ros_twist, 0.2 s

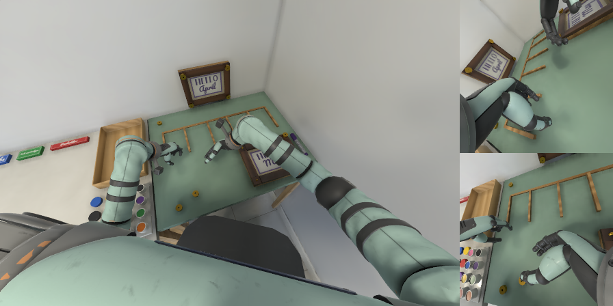R 364 166 125, -69 58 -44, 66 27 -70, 44, tips 13 11 105, 18 68 105, 3 68 105. L 364 307 77, 0 1 -100, -95 30 0, 24, tips 13 -14 105, 13 -65 105, 5 -37 63. Base. Head 12 53. Camera 99 17 616, 52 12 -84, 21 -98 -1

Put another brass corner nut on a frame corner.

right_twist: {linear: {x: 0.015, y: 0.005, z: -0.023}, angular: {x: 0.15, y: 0.60, z: -0.42}}
right_gripper: {position: 0.044}
right_thumb: {thumb_x: 0.000, thumb_y: 0.000, thumb_z: 0.000}
right_index: {index_x: 0.000, index_y: 0.000, index_z: 0.000}
right_middle: {middle_x: 0.000, middle_y: 0.000, middle_z: 0.000}
left_twist: {linear: {x: -0.120, y: -0.116, z: -0.001}, angular: {x: -0.03, y: -0.04, z: -0.23}}
left_gripper: {position: 0.025}
left_thumb: {thumb_x: 0.000, thumb_y: 0.000, thumb_z: 0.000}
left_index: {index_x: 0.000, index_y: 0.000, index_z: 0.000}
left_middle: {middle_x: 0.000, middle_y: 0.000, middle_z: 0.000}
cmd_vel: {linear: {x: 0.000, y: 0.000}, angular: {z: 0.00}}
head: {pan: 0.00, tilt: 0.00}
